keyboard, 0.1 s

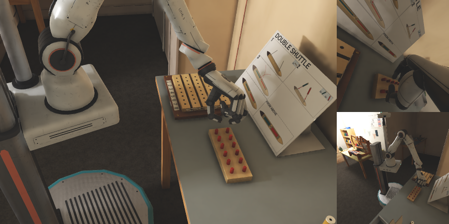R 214 762 818, -6 89 -45, 96 -8 -28, 9, tips 25 45 155, 25 88 157, 9 62 105, -14 57 94, -30 55 85. Camera 834, 1 66 76, 100 -2 0

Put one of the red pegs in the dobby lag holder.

> d2 f3
